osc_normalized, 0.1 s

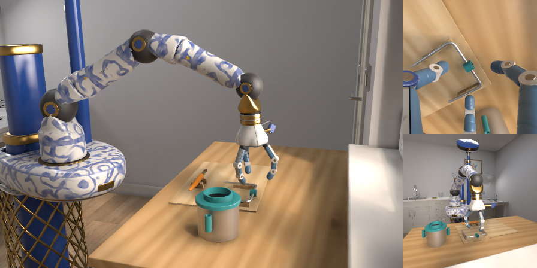R 598 282 78, 6 2 -100, 83 -56 3, 73, tips 0 -45 146, 39 22 146, -39 22 146. Base. Camera 1257 -633 496, -66 71 -26, 73 68 -2

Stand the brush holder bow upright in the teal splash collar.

[0.003, 0.000, -0.026, 0.000, 0.000, 0.000, -0.02, 0.000, 0.010, 0.000, -0.008, -0.010, 0.000, 0.010, -0.004, 0.000, 0.000, 0.000, 0.000]
